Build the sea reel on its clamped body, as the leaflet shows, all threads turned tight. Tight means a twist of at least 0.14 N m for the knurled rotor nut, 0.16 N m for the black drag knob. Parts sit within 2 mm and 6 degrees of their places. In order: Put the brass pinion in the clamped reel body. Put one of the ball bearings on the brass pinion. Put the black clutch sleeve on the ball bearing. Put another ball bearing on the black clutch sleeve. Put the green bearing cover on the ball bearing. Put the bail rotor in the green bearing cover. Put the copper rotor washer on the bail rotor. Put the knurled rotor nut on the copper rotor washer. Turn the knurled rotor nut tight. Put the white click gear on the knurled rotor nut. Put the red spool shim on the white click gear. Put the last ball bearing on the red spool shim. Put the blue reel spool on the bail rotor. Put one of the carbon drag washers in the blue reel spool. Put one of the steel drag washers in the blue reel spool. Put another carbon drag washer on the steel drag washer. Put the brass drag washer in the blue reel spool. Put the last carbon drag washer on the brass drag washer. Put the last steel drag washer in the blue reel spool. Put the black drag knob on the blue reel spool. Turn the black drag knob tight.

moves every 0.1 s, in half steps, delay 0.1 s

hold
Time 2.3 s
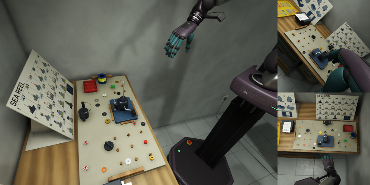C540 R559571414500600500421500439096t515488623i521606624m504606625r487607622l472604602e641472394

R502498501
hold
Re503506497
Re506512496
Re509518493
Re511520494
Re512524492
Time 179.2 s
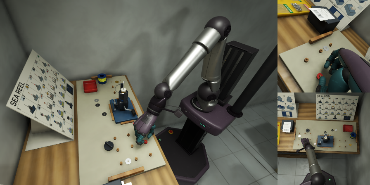C540 R525646341509599491428500431012t517528606i518567607m506543574r490541566l478539559e591540412

hold
R501506503
R502512505
R504520506
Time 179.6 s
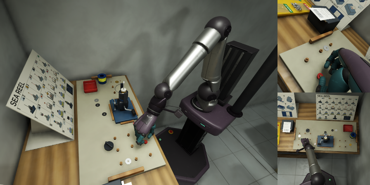C540 R525647341509599491428500431012t517528606i518567607m506543574r490541566l478539559e591540411

R504522506
R503522503
R501516503t500504500i500496500
R501512503
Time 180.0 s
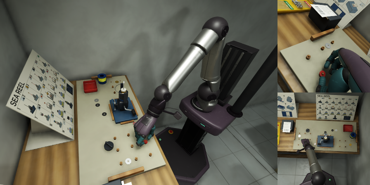C540 R525650342509599491428500431012t517528606i518566607m506543574r490541566l478539559e588541412

Rt500504500i500496500
Ri500495500
hold
Rt500501500i500495500
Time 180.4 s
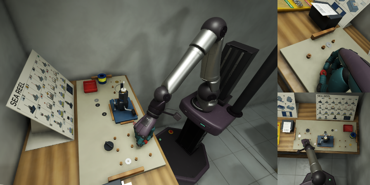C540 R525651342509599491428500431004t517533606i518561608m506543574r490541566l478539559e587541412

Rt500502500i500495500
Rt500499500i500499500
Rt501501498i501498498m500500499r500500499l501501499
Rt501503498i501497498m500500497r500500497l501501497
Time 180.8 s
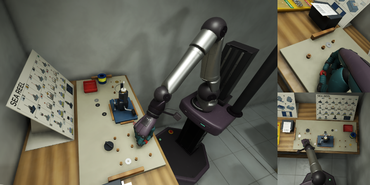C540 R525651342509599491428500431004t517532606i518559608m506543574r490541566l478539559e587541412

Ri501496498
Rm500500497r500500497
Rm500500497r500500497l500500498
R502496501m500500497l500500498
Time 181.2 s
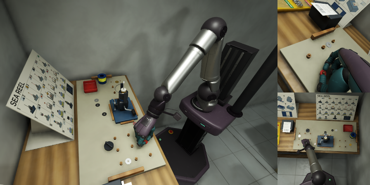C540 R525651342509599491428500431004t518533606i519559608m506543571r490541563l479540556e587541412

R502492501m500500497r500500497l500501498
R499478504
R496458509499502502500m500500497r500501497l500501498
R489434524499504502500
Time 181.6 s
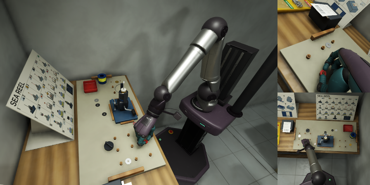C540 R525650342509599491428500431004t518533606i519559608m506543567r490541560l478541554e588541412

R476412544499506502500
R461398567500510500500m500501498r500501499
R454392581500510500500
R448392589500512500500
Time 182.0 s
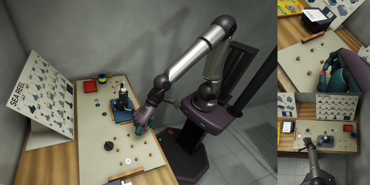C540 R520635350508599491425500434004t518533606i519559608m506544564r490542557l478541552e599538414

R447396593500512500500
R443400596501514498500
R443402598501514498500
R441402602500514500500
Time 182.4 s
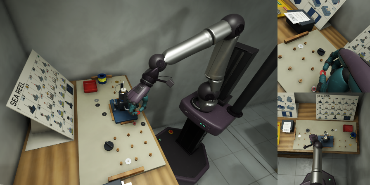C540 R511619364507599490420500439004t518533606i519559608m506545564r490542557l478541552e606537414

R441404602500514500500
R441408603500514500500
R437416606500514500500
R442436600500512500500
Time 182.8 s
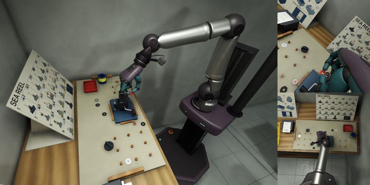C540 R502605380506599490416500446004t518533606i519559608m506545564r490542557l478541552e605537415

R452466584500510500500
R466490560500508500500
R483502534
hold
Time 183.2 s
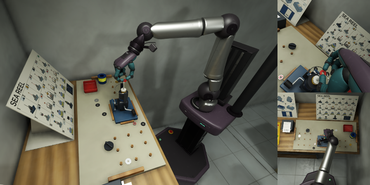C540 R495601390506599489414500449004t518533606i519559608m506545564r490542557l478541552e602538417

hold
hold
hold
R501500503496500494500
R501500503489500489500
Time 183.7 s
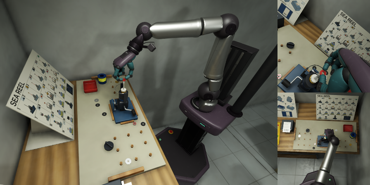C540 R495601391506599489413500450004t518533606i519559608m506545564r490542557l478541552e601538417

R499500502482500485500
R499502502481500484500
R499502502485500488500
R501506503
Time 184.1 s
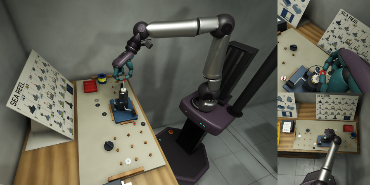C540 R495602391514597480414503450004t518533606i519559608m506545564r490542557l478541552e597539419

R502506501497500497500
R502508501
R502506501
R502504501
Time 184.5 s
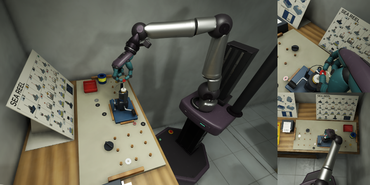C540 R495603391516597479414503450004t518533606i519559608m506545564r490542557l478541552e596539420

hold
hold
hold
R502512501
R502526501
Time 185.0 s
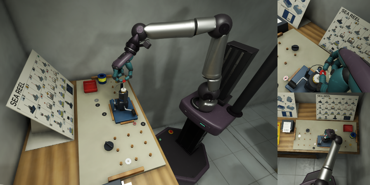C540 R495603391516597479414503450004t518533606i519559608m506545564r490542557l478541552e596539420

R502546501
R502556501
R502556501
R502548501t499502499i500497499
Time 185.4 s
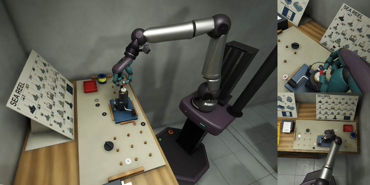C540 R495611391516597479414503450004t518533606i519559608m506545564r490542557l478541552e595540420

Rt500501500i500499500
R502516501t500499500i500501500
Rt501496502i500503500
Rt500495501i500505500
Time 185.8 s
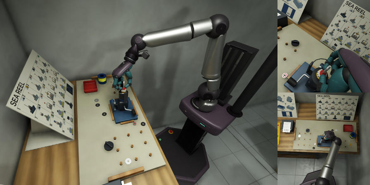C540 R495615391516597479414503450006t518532607i518560608m506545564r490542557l478541552e594540421

Rt500497500i499505500m500499504r500499502l500499502
Rm500500506r500499504l501498503
Rm500500506l501499505
Rm500500506
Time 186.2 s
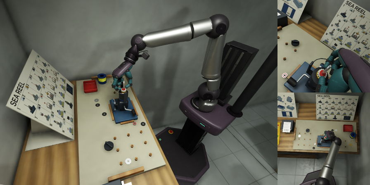C540 R495615391516597479414503450011t518529607i518565608m506544568r490541560l479539555e594540421

Rr500500502l500500503
Rm500500503r500500502
Rr500500502l500500502
Rm500500501r500500502
Rr500500502
hold
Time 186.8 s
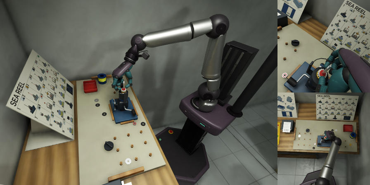C540 R495615391516597479414503450011t518529607i518565608m506544574r490541564l478539559e594540421

Rr500499501
R502494501t499498500i500502500r500499501
R502476501
R503456497502500501500
R512438485510496506500
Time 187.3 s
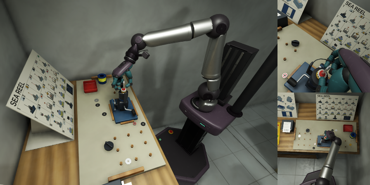C540 R495613391516597479414503450013t517527607i518567608m506544574r490540566l479539559e594540421

R522436470518492514500
R532458457529488520500
R537486448534486524500
R541516443537484527500
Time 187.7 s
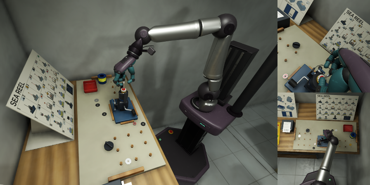C540 R498605386508599492416503446014t517527607i518567608m506544574r490540566l479539559e602538416

R541536443536484529500
R543550444536482529500
R543560444535482531500
R543572444537484532500
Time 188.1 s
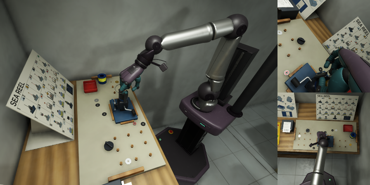C540 R504612378493599511421501439014t517527607i518567608m506544574r490540566l479539559e610537413

R543582446535484531500
R537592450530486529500
R531600458523486524500
R523608468517488517500
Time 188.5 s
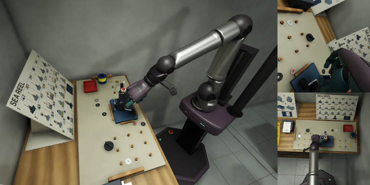C540 R509624372478594526424501434014t517527607i518567608m506544574r490540566l479539559e612537412

R516612481510492513500
R510612487
R507602494
R506584496
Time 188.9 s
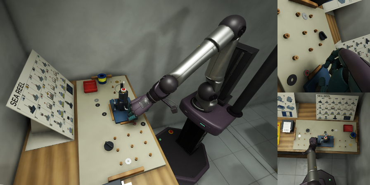C540 R510642368471591531427500432014t517527607i518567608m506544574r490540566l479539559e602538409

R504556500500498500500
hold
hold
hold
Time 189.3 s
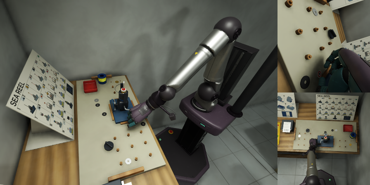C540 R511649368471591531428500431014t517527607i518567608m506544574r490540566l479539559e598539405

hold
hold
R501506503
R502512505
R502516505
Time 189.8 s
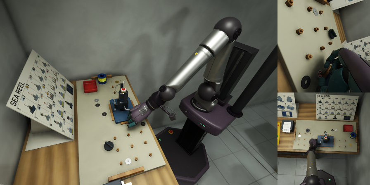C540 R511650368471591531428500431014t517527607i518567608m506544574r490540566l479539559e597539405

R503516503
hold
hold
hold
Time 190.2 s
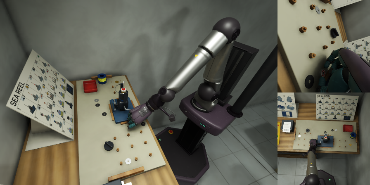C540 R511652368471591531428500431014t517527607i518567608m506544574r490540566l479539559e596539404

Rt500505500i500494500
R501500503
hold
Ri501494500
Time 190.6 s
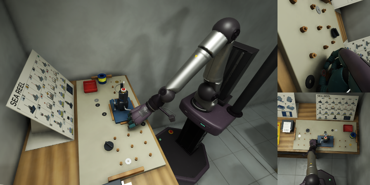C540 R511652368471591531428500431007t517531607i518563608m506544574r490540566l479539559e596539404

Ri501494500
Rt500502500i500497500
Rt500500499i500499499
Rt501501498i500499498m500500497r500500498l500500498
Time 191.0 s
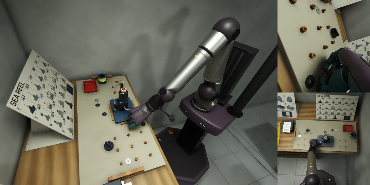C540 R511652368471591531428500431005t517531607i518559609m506544574r490540566l479539559e596539404

Rt501503498i501496498r500500497
Rt501503499m500500497l501500497
Rm500500497r500500497
Rm500500497r500501498l500501498
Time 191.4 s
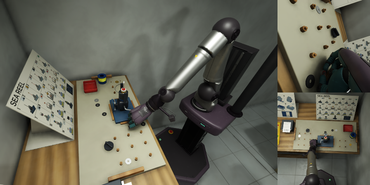C540 R511652369471591531428500431005t517532607i518560608m506544571r490540563l479539557e596539404

hold
hold
R499496502r500501499l500500499
R499488502m500500499
R499466502
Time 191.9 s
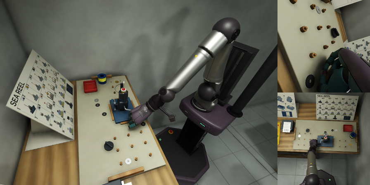C540 R511652369471591531428500431005t518532607i518560608m506544568r490541561l478540555e596539404

R499440502
R499412502
R499390504500502500500
R496376511500504500500
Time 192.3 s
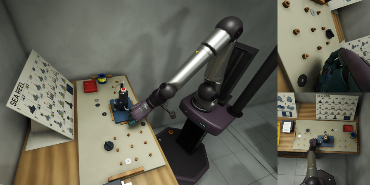C540 R511643369470590531427500431005t518532607i518560608m506544567r490542560l478540555e603537409

R490368520500506500500
R479368533499508497500
R470370544499512497500
R459376557499516497500
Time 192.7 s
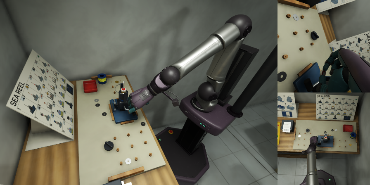C540 R508623372472590532425500434005t518532607i518560608m506544567r490542560l478540555e613537412

R452380567500518500500
R447388576500522500500
R443398581500522500500
R448432574500522500500
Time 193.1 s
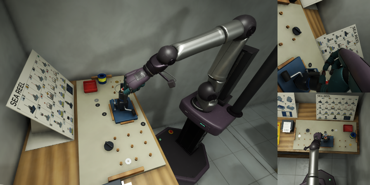C540 R501605382475591534419500442005t518532607i518560608m506544567r490542560l478540555e615537412

R457472561500518500500
R474498539
R485506522
hold
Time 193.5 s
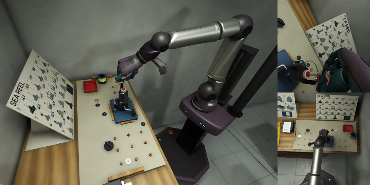C540 R495600391479591536414500450005t518532607i518560608m506544567r490542560l478540555e612537412

hold
R501500503
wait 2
R502500501
R500504500
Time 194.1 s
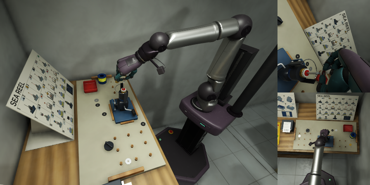C540 R494600392479591536413500450005t518532607i518560608m506544567r490542560l478540555e611537412

R500506500
R499508502
R501508503
R501510503
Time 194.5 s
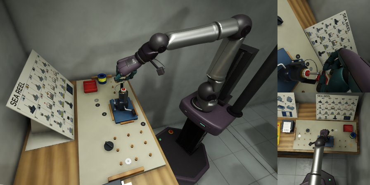C540 R494602391479591536413500450005t518532607i518560608m506544567r490542560l478540555e611537412

hold
Rt499502498m500500501
hold
hold
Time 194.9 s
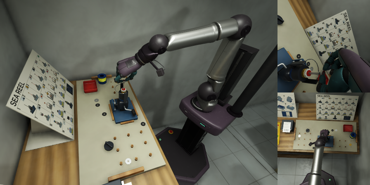C540 R494603391479591536413500450005t518532607i518560608m506544568r490542560l478540555e611537412

hold
hold
R499500504
hold
hold
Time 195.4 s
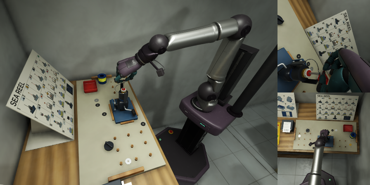C540 R494603391479591536413500450005t518532607i518560608m506544568r490542560l478540555e611537412

R499502504
R499504504
R500508504
R500510504498500499500
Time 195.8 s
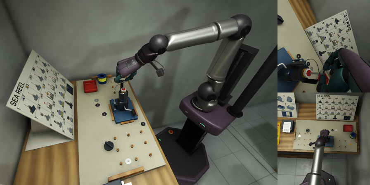C540 R494603392479591536413500450005t518532607i518560608m506544568r490542560l478540555e611537412

R500510504488500493500
R499510504477500487500
R498508506467500481500
R499506504461500478500
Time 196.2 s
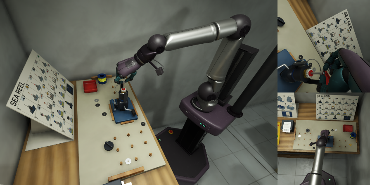C540 R494604392483594528413500450005t518532606i518560608m506544568r490542560l478540555e609537412

R499506504460500476500
R499508504458500475500e467504519
R499510504458500475500
R499510504457500477500
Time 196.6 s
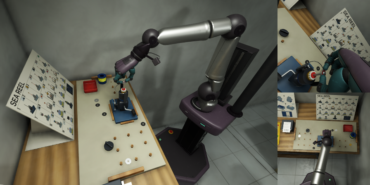C540 R495605391496600508413500450005t517532606i518560608m506544568r490542560l478540555e605537414

R499512502457500477500
R499506502459500478500
R500502500470500484500
hold
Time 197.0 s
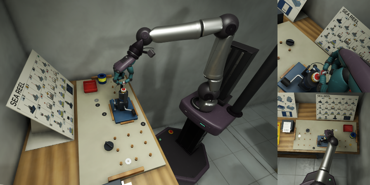C540 R495607391508599487413500450005t517532606i518560608m506544568r490542560l478540555e599538417

hold
hold
R502498501498498499500
hold
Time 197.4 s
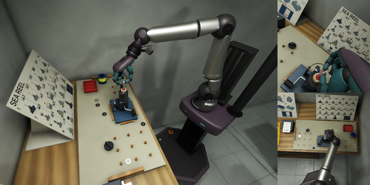C540 R495607391509598484413500450005t517532607i518560609m506544568r490542560l478540555e599538418

hold
R502500501500500500500
hold
hold
R501514503
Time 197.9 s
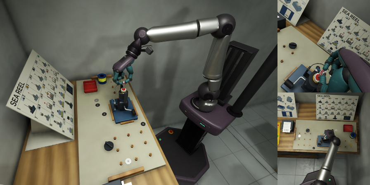C540 R495607391509598483413500450005t517532606i518560609m506544568r490542560l478540555e598538418

R500528504
R500538504
R500538504t500501499i501496498
R501528503t500501500i500499500
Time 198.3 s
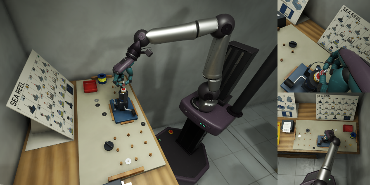C540 R495610391510598483413500450005t517532607i518560609m506544568r490542560l478540555e598539418

Rt500499500i500501500
Rt499496500i499504500
Rt499494500i499506500
Rt500497500i499506500m500500503r500500502l500500502
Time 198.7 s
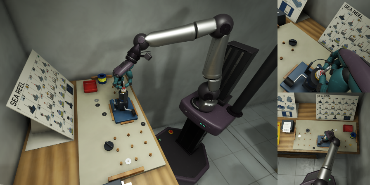C540 R495613391509598483413500450008t517530607i518562609m506544568r490542560l478540555e597539419

Rm500500504r500498503
Ri500501499m500500505r500498503l500500503
Rr500499503
hold
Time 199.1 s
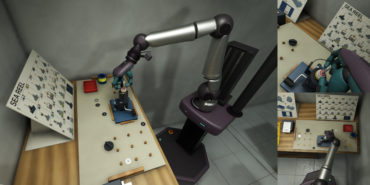C540 R495614391509598484413500450012t517528607i517567608m506544572r490540563l478540557e597539419

Rl500500501
Rr500500501l501499502
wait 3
Rm500500501
hold
hold
R502482501
R502466501
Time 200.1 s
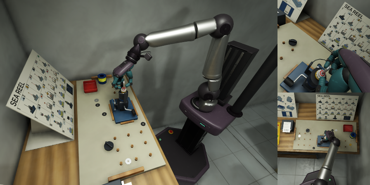C540 R495613391509598483413500450012t517528607i518566608m506543574r491540566l479539560e597539419

R502452501
R503450499
R503462499
R502476501
